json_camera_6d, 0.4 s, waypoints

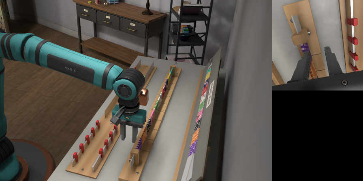R -26 170 1045, -2 85 53, -96 -17 24, 30. Camera 799, 2 -85 -53
{"arm": {"position": [-0.026, 0.170, 1.045], "rotation": [-0.295, 0.499, -0.815, -0.955, -0.174, 0.239], "gripper": 0.030}}

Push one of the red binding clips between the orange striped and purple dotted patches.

{"arm": {"position": [-0.201, 0.182, 1.025], "rotation": [-0.295, 0.500, -0.814, -0.955, -0.176, 0.238], "gripper": 0.030}}
